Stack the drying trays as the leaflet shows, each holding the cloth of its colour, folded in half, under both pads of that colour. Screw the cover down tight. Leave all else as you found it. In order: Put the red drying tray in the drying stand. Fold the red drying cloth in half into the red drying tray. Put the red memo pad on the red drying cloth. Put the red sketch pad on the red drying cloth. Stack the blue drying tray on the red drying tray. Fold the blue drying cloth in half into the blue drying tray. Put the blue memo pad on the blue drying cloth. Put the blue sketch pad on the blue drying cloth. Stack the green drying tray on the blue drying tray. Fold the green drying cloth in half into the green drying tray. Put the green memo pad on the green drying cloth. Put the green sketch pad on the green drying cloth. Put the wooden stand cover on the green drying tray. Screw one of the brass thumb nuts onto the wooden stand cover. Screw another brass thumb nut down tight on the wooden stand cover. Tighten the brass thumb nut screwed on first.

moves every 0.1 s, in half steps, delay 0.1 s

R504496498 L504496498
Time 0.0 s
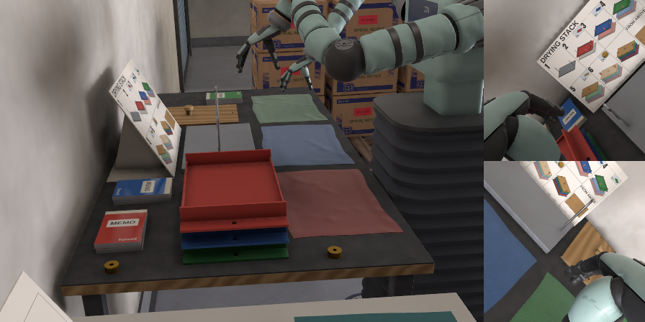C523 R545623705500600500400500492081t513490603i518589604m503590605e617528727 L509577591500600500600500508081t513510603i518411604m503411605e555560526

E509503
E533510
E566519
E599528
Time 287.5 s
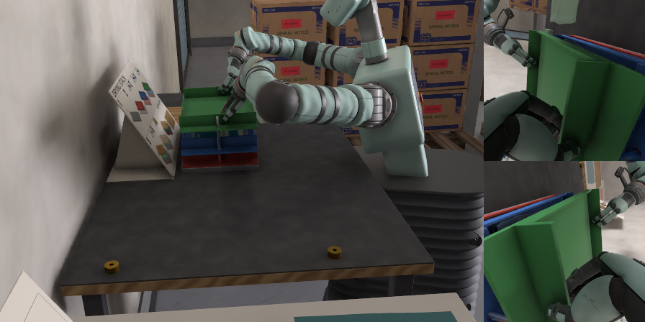C523 R479617681442581497506500400000t513532603i517545603m504545602e563599737 L484617607442581497507501400000t514467603i519455604m504454603e518578512

R503506498 L504506500
R503506498 L504506500
R503506498 L503506501
R502506499e497500499 L503506501
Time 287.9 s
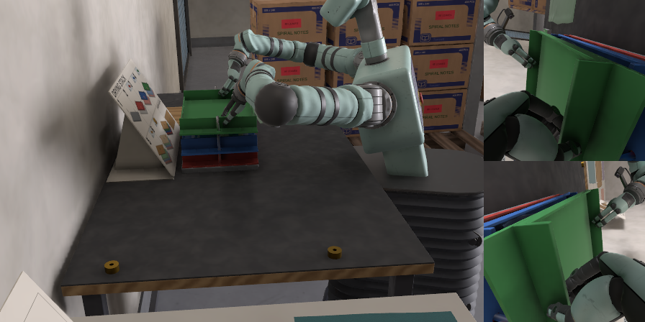C523 R479620681442581497506500400000t513532603i517545603m504545602e563600738 L484620607442581497507501400000t514467603i519455604m504454603e518579512

R502504499 L503506501
R503504498 L503506501
R504504500 L503504501
R504504500 L503504501
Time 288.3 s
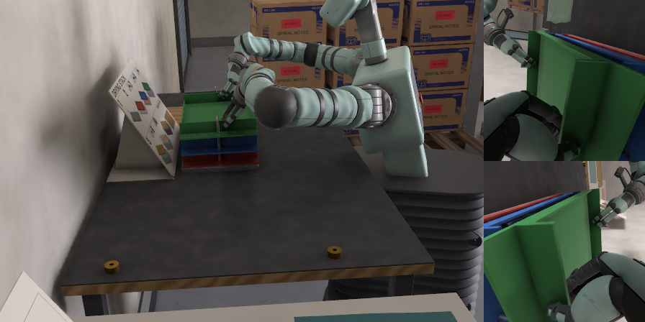C523 R479622681442581497506500400000t513532603i517545603m504545602e564600738 L484622607442581497507501400000t514467603i519455604m504454603e517580512

R503502498 L503502501
R503500498 L504500500
R503500498 L506500501
R502502499 L503500501
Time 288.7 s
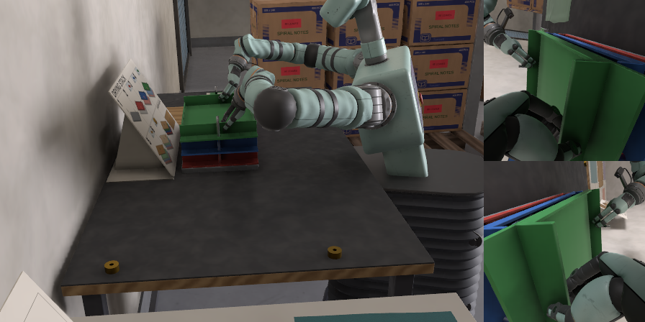C523 R479623681442581497506500400000t513532603i517545603m504545602e564601738 L484624607442581497507501400000t514467603i519455604m504454603e517581512

R502502499 L503502501
R504500500 L503502501
R504500500 L503500501
R503500498 L504500500
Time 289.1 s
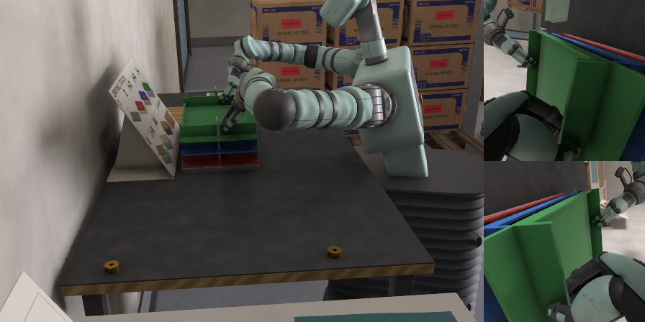C523 R479625681442581497506500400000t513532603i517545603m504545602e564602738 L484625607442581497507501400000t514467603i519455604m504454603e517581512

R503500498 L503502501
R502500499 L503504501500502500500t504474486m500505497
R502498499 L502498499500500500500
hold
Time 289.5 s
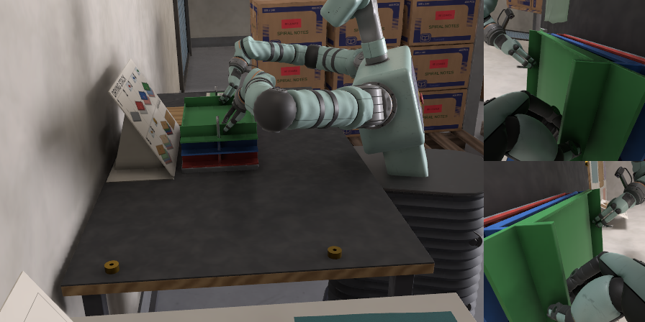C523 R479625681442581497506500400000t513532603i517545603m504545602e564602738 L484625607442581497506501400000t514467603i519455604m504454603e517582512

hold
Rt502525486m500493497
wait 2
Rt502523489i500487494m501493497 Lt503477488i498514493
Rt501511496i500494498m501497499 L503498501t501489496i499506497m500502499
Rt500499500i499500500m499500500 L503498501500502500500t500501500i501500500m500499500
Ri499501500m499501500 Li501499500
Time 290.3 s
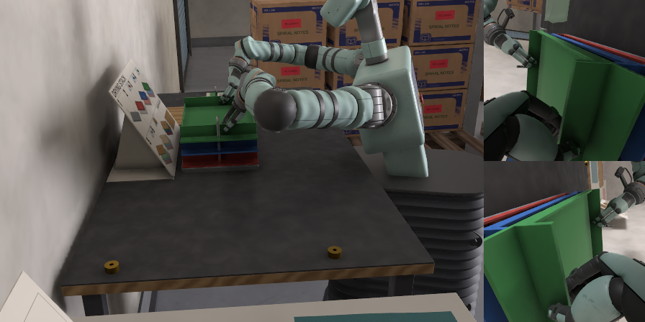C523 R479625681442581497506500400002t513531603i517545604m504546603e564602738 L484625607442581497506501400002t514468603i518453604m504453603e517582512

Rt500499500i500502500m500502500 Lt500501500i501499500m500499500
hold
R502496499 Lt501501500i500499500m500498500
Rt500495500i500505500m500505500 Lt500506500i500494501m500495501
Rt501493501i500506501m500506501 Lt500508501i499493501
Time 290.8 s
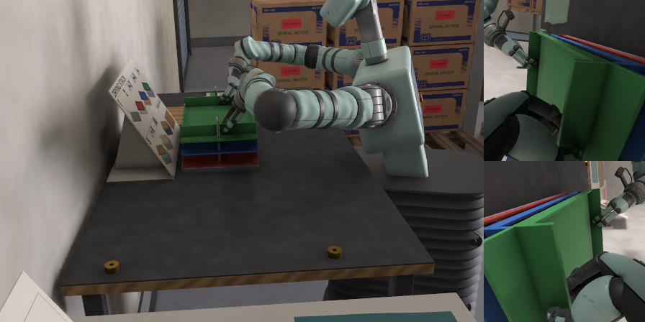C523 R479625681442581497506500400008t512528603i517548604m504549603e564602738 L484625607442581497506501400008t514471603i519451604m504450603e517582512

Ri501506501m500506502 Lt499506501m500495502
Rt500497501i501504501m500504502
Rt500496501i501506501m500505501 Lt499504501i499496501m499495501
Rt500497500 Lt500503500
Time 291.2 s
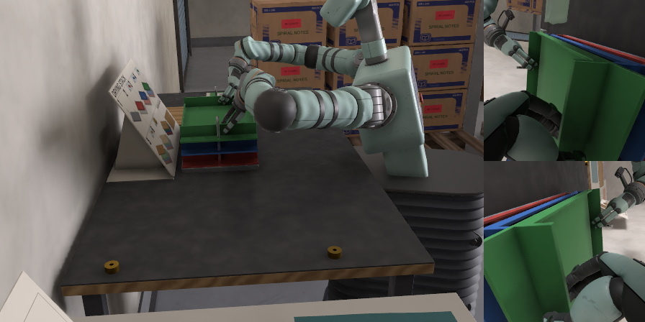C523 R479625681442581497506500400021t513522604i518555605m504555605e564602738 L484625607442581497506501400021t513478604i518444605m504444605e517582512

Rm500503500 Li500497500
Lt500501500
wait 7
L502498499
R502498496
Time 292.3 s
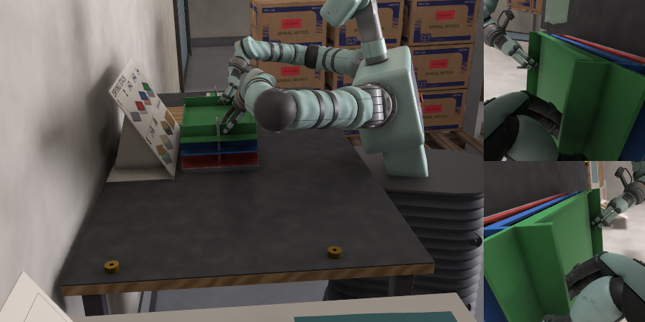C523 R479625681442581497506500400026t513520604i518558606m504558605e564602738 L484625607442581497506501400026t513480605i518442605m503442605e517582512

hold
R502496499
hold
Rt500499500i500501500m500501500 Lt500501500i500499500m500499500
R504496500 L503496498
R504494500i500501500m500501500 L504494500
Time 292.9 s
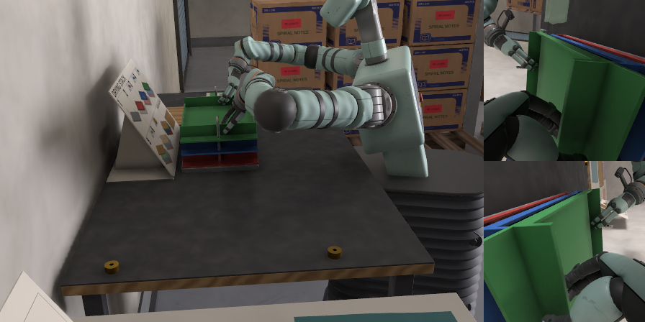C523 R479625681442581497506500400027t513520604i518559606m503559605e564602738 L484625607442581497506501400026t513480605i518441605m503441605e517582512

R507490500t500499500i500501500m500501500 L507490500t500501500i500499500m500498500
R510486501m500501500 L510486501m500499500
R513482499t500498500i500502500m500502500 L512482500t500502500i500498500m500498500
R514478500i500501500m500501500 L514478500t500501500i500499500m500499500
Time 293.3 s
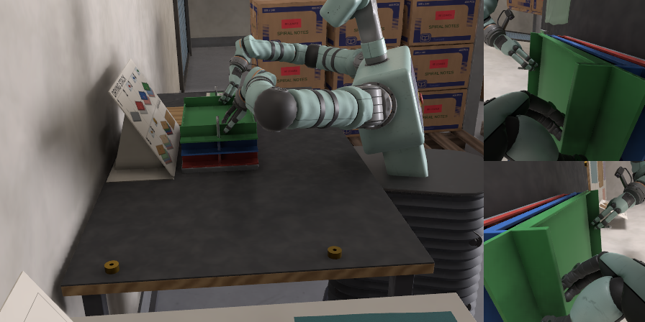C523 R481623681442581497506500400028t513519604i518560606m503560605e565601739 L485623607442581497506501400028t513481604i518440605m503440605e518580512

R514476500t500497500i500503500m500503500 L516476499t500503500i500497500m500497500
R516474499t500499500i500501500m500501500 L516474499t500501500i500499500m500499500
R516470499t500496500i500503500m500503500 L514470500t500504500i500497500m500497500
R517466501t500499500i500501500m500501500 L514466500t500501500i500499500m500499500
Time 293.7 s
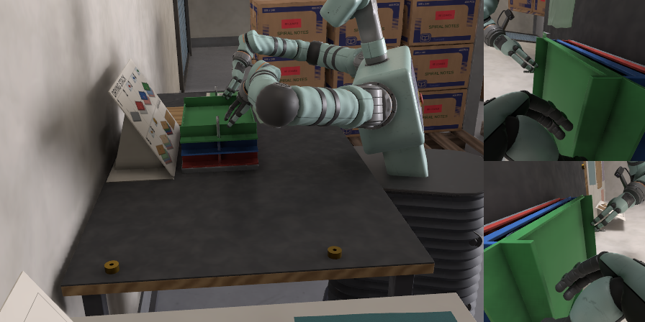C523 R483618681442581497506500400033t512517604i518562606m503562605e567598740 L488618607442581497506501400033t512483604i518438605m503438605e519578512

R521466499499502498500t500496501i500504500m500504500 L513466506499502498500t500504500i500496500m500496500
R527468494500504496500t500499501i500501500m500501500 L509468511497504495500t500501500i500499500m501499500
R537470488498506489500t500496500i500504500m500504500 L502470518496506490500t500504500i500496500m501496500
R548474482496508486500t501500500i499500500m500500499 L497472528498508485500t500501500i499500500m500499500
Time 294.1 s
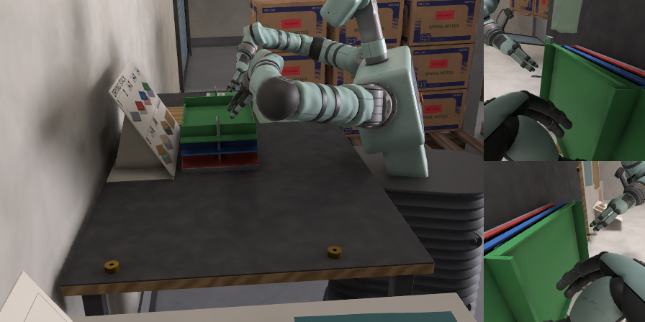C523 R489612680444583498504500400039t512514605i518565606m503565605e569593741 L490611609444583497504499400038t512486604i518435605m503435605e517574514

R555476479495510484500t500496500i500504500m500504500 L492474536495510482500t500504500i500496500m500496500
R562476475493512481500t500499500i500501500m500501500 L489474538494512480500t500501500i500499500m500500499
R564478474493514481500t500496500i500504500m500504501 L488474541495514477500t501504500i500496500m500496500
R565478472493514481500t500499500i500501500m500501500 L486476542495514477500t501501500i500499500m500499500
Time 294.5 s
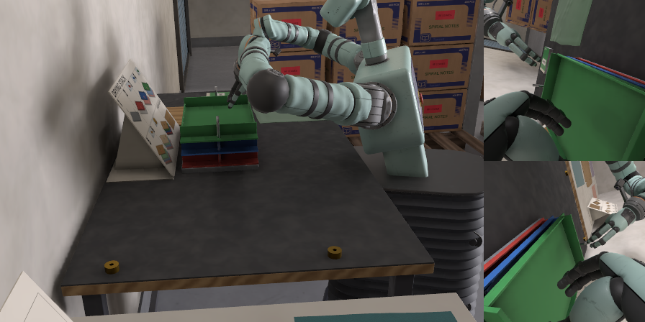C523 R501607675455589499495496400044t512511605i518568606m503568605e575587743 L488606617457590498495495400044t512489605i518432605m504432605e511573524

R562480470493514478500t500497500i500503500m500503500 L487478544494514480500t500504500i500497500m500497500
R552484467494514480500t500499500i500501500m500501500 L490480547494516480500t500501500i500499500m500499500
R542486459495516482500t500497500i500502500m500502500 L492484550495518482500t500503500i500498500m500498500
R532488453495518482500t500498500 L497492554496518483500t500501500i500499500m500499500
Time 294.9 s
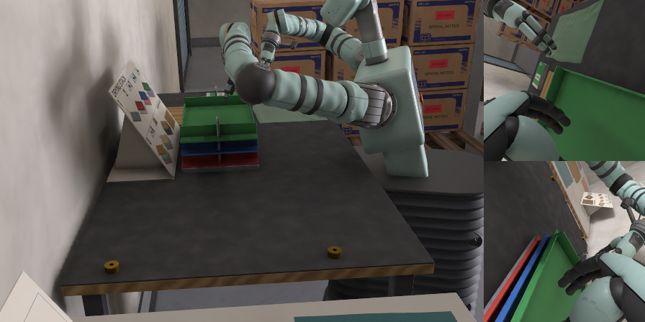C523 R514604668468595499482493402049t512509605i518570606m503570605e577581743 L486602627473596498482493402049t513491605i518430605m504430605e505572537

R522492446495520482500t500498500i500502500m500502500e473472484 L499496558499520487500t500502500i500498500m500498500
R514496441496522483500t500498500i500502500m500502500e462474477 L500498559500522488500i500499500m500499500
R512496440498522485500 L503498560499522487500t500502500i500498500m500498500
R511496439496522483500i500502500 L502500563499522487500i500499500m500499500
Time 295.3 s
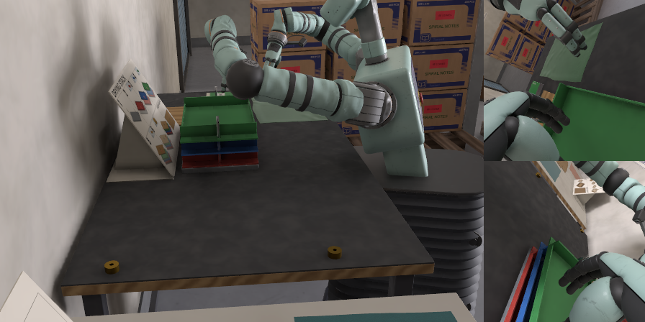C523 R519603657481598501465494406053t512506605i518572606m503573605e570575738 L486602640484599499465494406052t513493605i518428605m504428605e500575554

R510496441496522483500m500501500 L502498563500522488500t500502500i500498500m500499500
R512498440498522485500 L504500562500522488500i500499500m500499500
R512496445496520486500 L503498557500520488500
R509496451497518488500 L502498548499516491500
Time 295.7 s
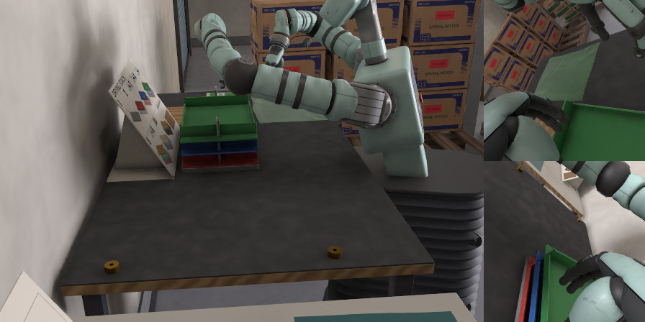C523 R521603644493600502450498414055t512506605i518574606m503573605e561569730 L486603655495600500449497414056t513495605i518427605m503427605e500577573

R507498462497514492500 L502498537500512496500e510518565
R505498475498508494500 L502498522501508497500e507520548
R504498488 L504500510501504497500
R503496493
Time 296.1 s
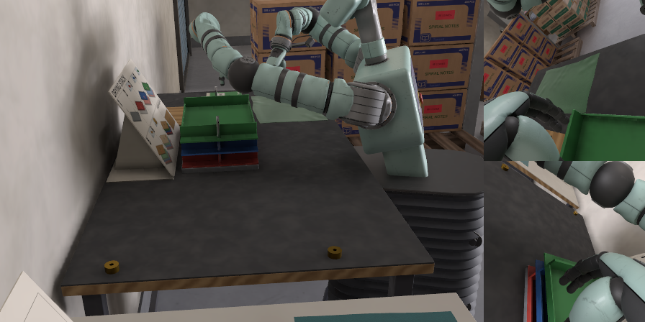C523 R522603637500600501442501418055t512506605i518574606m503573605e557566725 L486603662499600500442499419056t513495605i518427605m503427605e502580583

hold
hold
R502498499500502500500
L502496499
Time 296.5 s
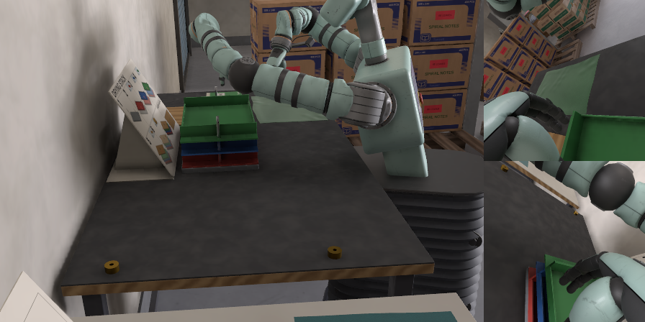C523 R522603637500600500442500419055t512506605i518574606m503573605e557566725 L486603662500600500442500419056t513495605i518427605m503427605e502580583

hold
B499496502
B498490505
B496484509
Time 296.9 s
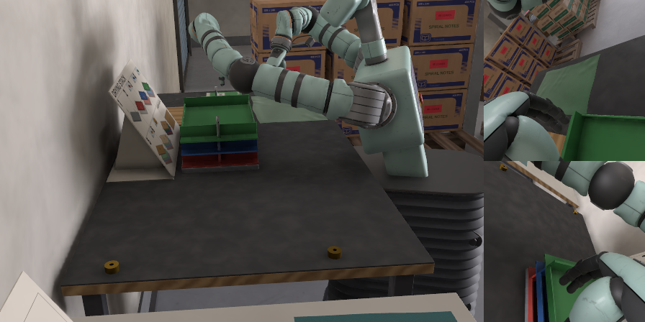C523 R522603637500600501442501419055t512506605i518574606m503573605e557566726 L486603662500600500442500418056t513495605i518427605m503427605e503580584

B494479512
B493473515
B492467517
B491462520
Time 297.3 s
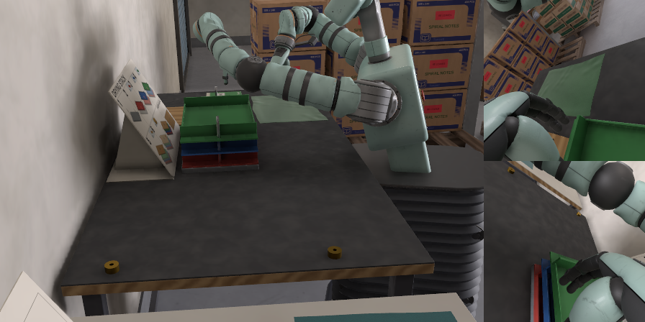C523 R527603642500600501445501416055t512506605i518574606m503573605e558566734 L490603666500600500446500416056t513495605i518427605m503427605e510580589

B490457523
B489452526
B488448528
B487444530
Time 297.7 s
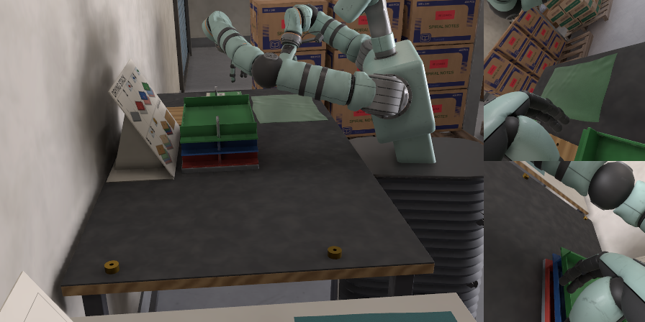C523 R534603654500600501451501413055t512506605i518574606m503573605e558566748 L495603675500600500452500412056t513495605i518427605m503427605e522580600

B487441532
B486438533
B485435534
B485433536
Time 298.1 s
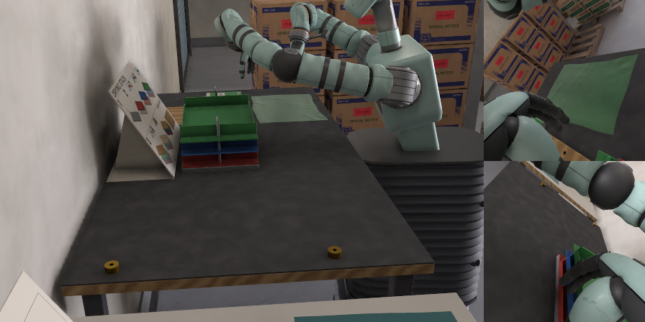C523 R543603670500600501460501408055t512506605i518574606m503573605e557566767 L502603687500600500461500408056t513495605i518427605m503427605e536580615

B485432537
L502498499 B485430538
B485429538
B484429538
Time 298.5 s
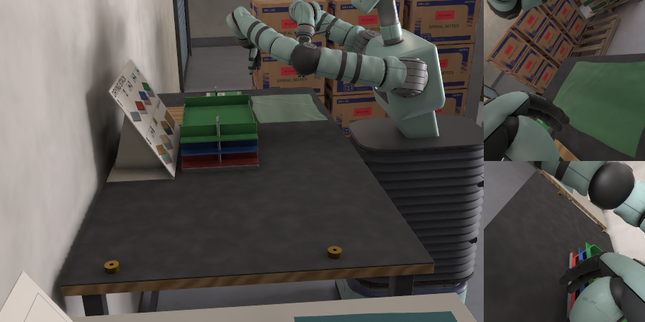C523 R550603689500600501471501404055t512506605i518574606m503573605e553566787 L508603702500600500472500404056t513495605i518427605m503427605e550580634

B484430537
B485432537
B485433536
B485435535
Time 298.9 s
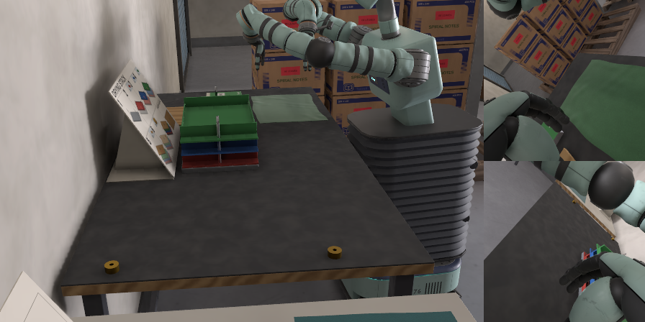C523 R556603710500600500483500402055t512506605i518574606m503573605e548566807 L512603717500600500483500401056t513495605i518427605m503427605e562580655

B486437534
B487440532
B487443530
B488448528
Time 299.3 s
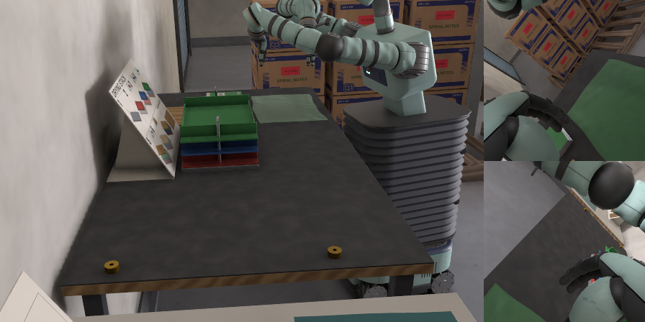C523 R559603728500600500493500400055t512506605i518574606m503573605e541566823 L515603731500600500493500400056t513495605i518427605m503427605e570580674

B489452526
B490456523
B491461521
B492467518
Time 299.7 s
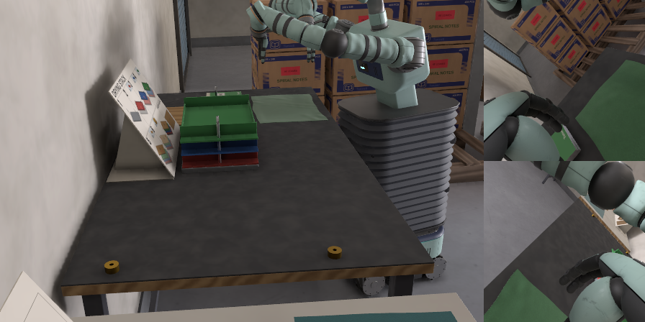C523 R560603742500600500500500400055t512506605i518574606m503573605e535566835 L515603742500600500501500400056t513495605i518427605m503427605e575580688

B493472515
B494478512
B496483509
B498489506
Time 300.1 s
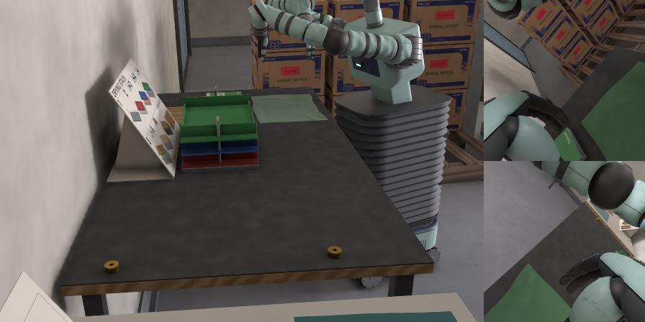C523 R560603750500600500505500400055t512506605i518574606m503573605e531566841 L515603748500600499506499400056t513495605i518427605m503427605e577580696

hold
hold
hold
hold
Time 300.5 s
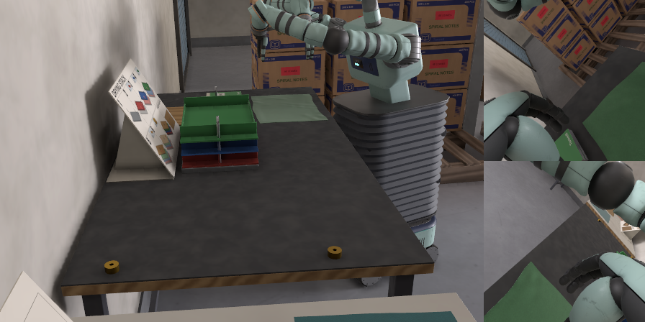C523 R559603751500600500506500400055t512506605i518574606m503573605e531566842 L515603748500600500506500400056t513495605i518427605m503427605e578580696

hold
hold
hold
hold
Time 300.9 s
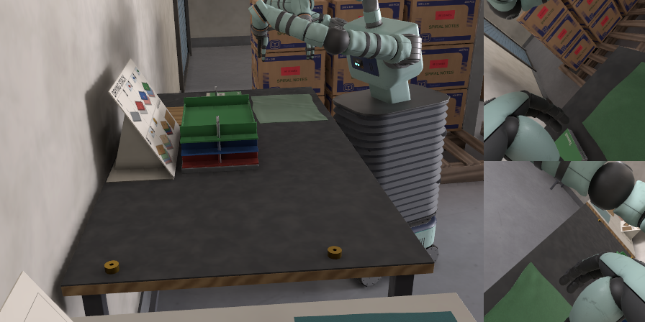C523 R560603751500600500506500400055t512506605i518574606m503573605e531566842 L515603749500600500506500400056t513495605i518427605m503427605e578580696

R502506498 L504506498
R502518498 L504518498e496524500
R502536496 L502534496e494540495
R502550496 L502550496
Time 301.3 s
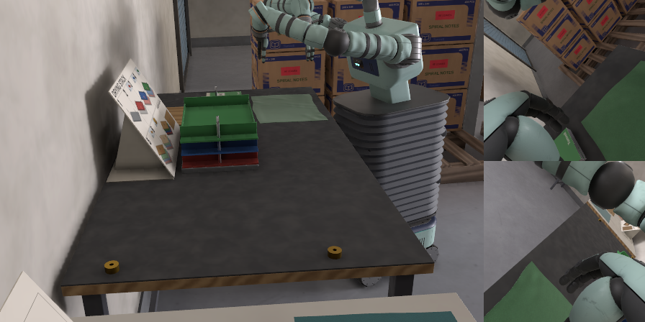C523 R559606751500600500506500400055t512506605i518574606m503573605e530568841 L515606748500600500506500400056t513495605i518427605m503427605e577584695

R501564494500498500500 L500564496
R501570494 L503570494
R501576494 L503576494
R503574494 L502574496500498500500
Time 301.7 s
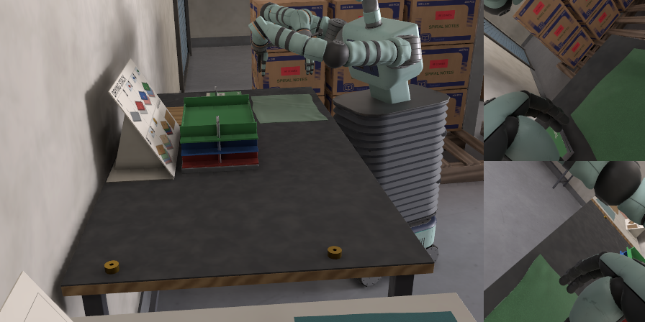C523 R559621750500600500506500400055t512506605i518574606m503574605e527578839 L515622747500600500506500400056t513495605i518427605m503426605e578595692

R502570496 L502570496
R500566496498498500500 L502564496
R502556496 L502556496
R502546498 L502546498
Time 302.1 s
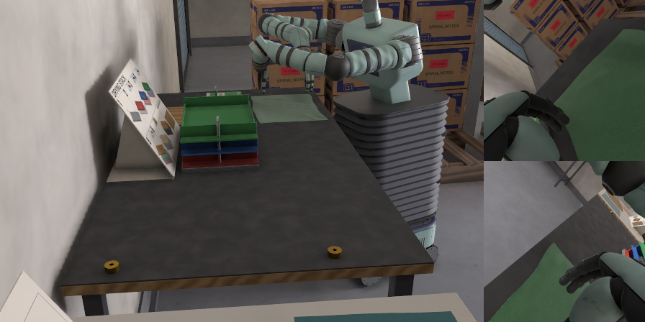C523 R559637748500600500507500400055t512506605i518574606m503574605e525589837 L515637746500600500507500400056t513495605i518427605m503426605e579604691

R502534498 L504534500
R502526500 L504526500
R502524500 L504522500
R502522500 L502522500
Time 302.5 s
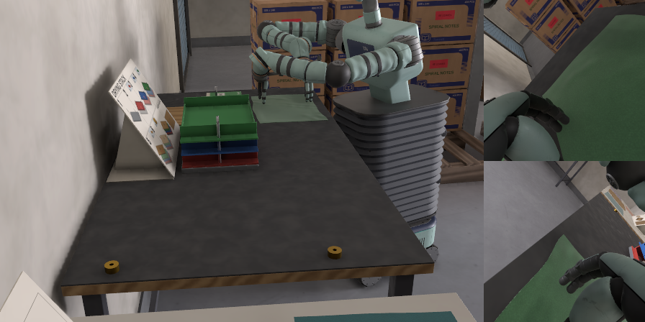C523 R559645748500600500507500400055t512506605i518574606m503574605e524594837 L515645746500600500507500400056t513495605i518427605m503426605e579608691

R502520500 L502520500
R502516500 L502516498
R502512500 L502510498
R502506500 L502504500
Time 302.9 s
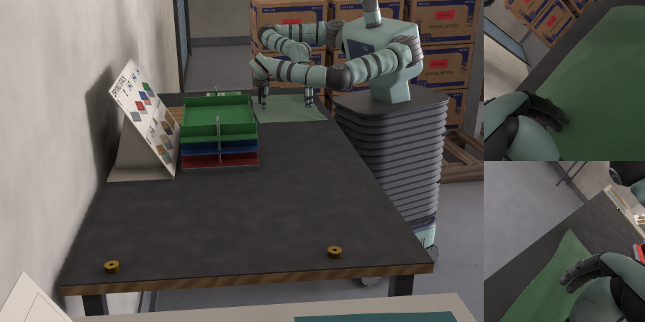C523 R559650748500600500507500400055t512506605i518574606m503574605e524598837 L515650746500600500507500400056t513495605i518427605m503426605e579611691

L504500500
L504498500
hold
L502496500502500500500
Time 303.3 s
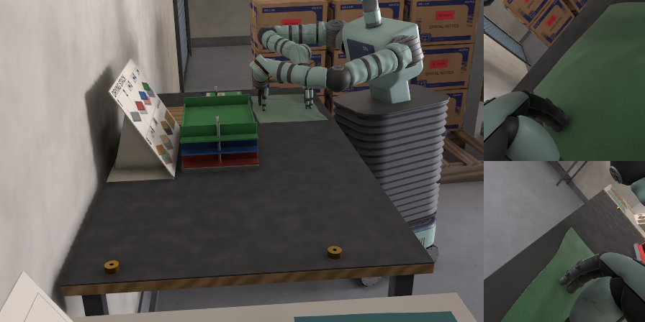C523 R559651748500600500507500400055t512506605i518574606m503574605e524598837 L515651746500600500507500400056t513495605i518427605m503426605e579611691

hold
R504498500 L502498500
R504500500 L502500500
R502502500 L504504500
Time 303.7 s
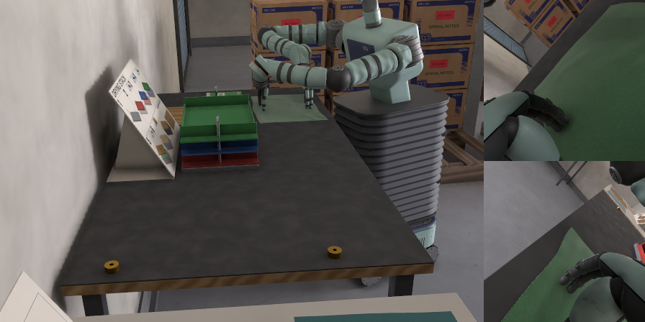C523 R559651748500600500507500400055t512506605i518574606m503574605e524598837 L515651746500600500507500400056t513495605i518427605m503426605e579612692

L504504500
R502500500 L502504498
L502506498
R502500500
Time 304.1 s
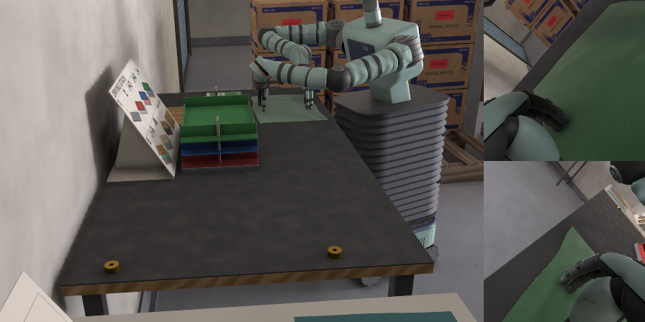C523 R559652748500600500507500400055t512506605i518574606m503574605e524599837 L515652746500600500507500400056t512495605i518427605m503426605e580612692

R502502498 L502504500
Rt501499500
R502504500
Lm500499501
R502502500i500500499
Rt501499499m501501500
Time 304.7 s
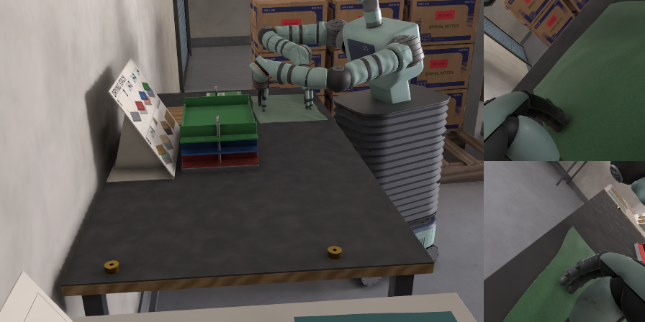C523 R559652748500600500507500400056t512505604i518573605m503573605e524599837 L515652746500600501507501400056t513495604i518427605m503427605e579612692

Lt501499500
Rt501502500i500498500m500499500 Lt500497500i500502500m500501501
Rt501506500i500495500m500498500 Lt500494500i500504500m500502500
Rt501511500i500492500m500496500 L504504498t501488500i500508500m500504500
Rt501512500i500492500m500495500 Lt501483499i500509500m500506500
R502502500t501513500i500493500m500494500 Lt501482498i500510499m500507499
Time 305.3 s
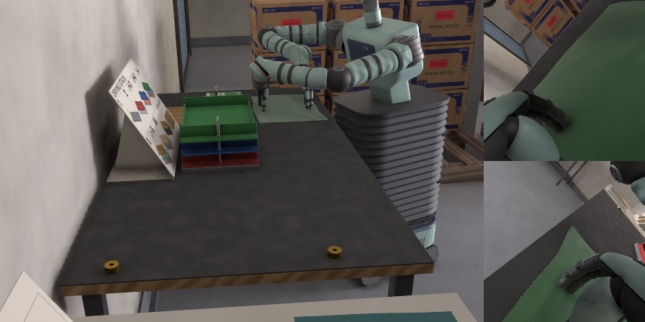C523 R559652748500600500507500400048t512508604i518567605m503571605e524599837 L515652746500600500507501400049t512491605i518432605m503428605e580612692

Ri500494500m500495500 Lt501481498i500510499m500508499
Rt501511499m500496500 Lt501488498m500507499
Rm500496500 Lt500495499m500505500
Rt501510499i500497500m500496500 Lm500504500
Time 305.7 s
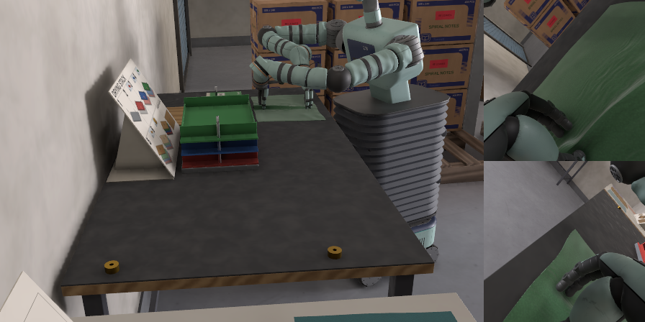C523 R559652749500600500507500400039t513513604i518563605m503567605e524599837 L515652747500600501507501400026t513476603i518437605m503437604e580612692

Rt501508500i500496500m500496500 L502506496t500504501i500504500m500501501
Rt500504500m500496500 Lt500508502i500501500m500498501
Lt500510502i500498501m500496501
Rt500502500m500498500 Lt500509501i500498500m500496500
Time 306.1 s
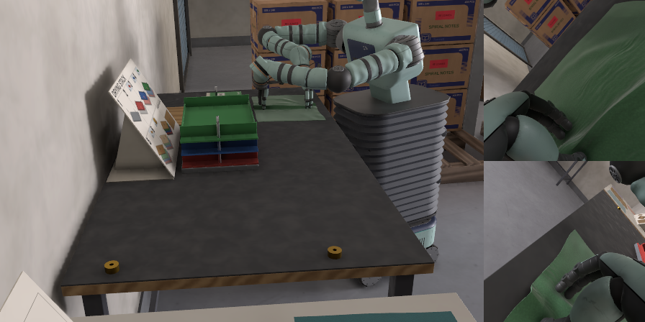C523 R559652748500600500507500400033t513517604i518561605m503563605e524599837 L515652747500600501507501400029t513479604i518436605m503438605e580612692

Ri500498500 Lt500511501m500496500
R502504500t500501500 Lt500511501i500497500m500497500
Rm500499500 Lt500512501m500497501
Lt499513501
Ri500499500 Lt499514501
Lt499512501i500499501m500500501
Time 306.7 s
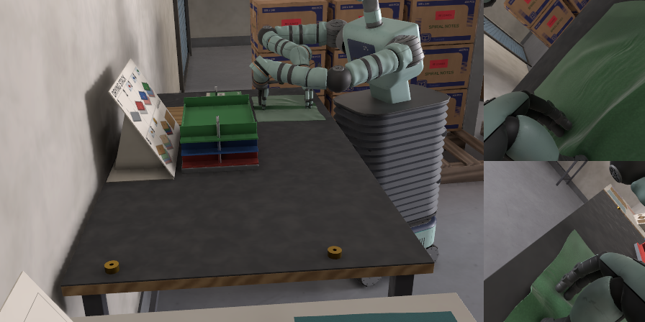C523 R559652748500600499507499400032t513517604i518561605m503562605e524599837 L515652747500600500507501400036t513483604i518435605m503435605e579612692

Rt500499500m500501500
Rt500500501i500499500m500500501 L500506496t500504500i500502500m500502500
Rt500500501i500501500 L500506496t500496499i500503499
Lt501487498i500509499m500504499
Lt501479495i500513497m500507498
R500504500t500502500i500499500m500499500 Lt502474493i499516496m500509498
